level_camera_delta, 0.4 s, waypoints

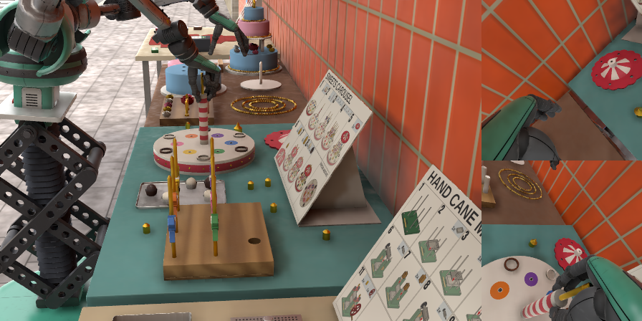R -110 423 1582, 0 100 0, 76 0 65, 16, tips 15 30 125, 25 63 126, 6 60 125, -10 40 60, -21 40 54. L -46 364 1944, -1 100 1, -100 -1 9, 96, tips 15 12 123, 21 -106 124, 4 -106 125, -13 -107 122, -28 -104 102. Base. Camera 573, 0 37 93, 100 1 0

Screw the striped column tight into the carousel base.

R500499500500505499484t504535484i497480492m499485492r500501497l500501497 L500500500 B500500500
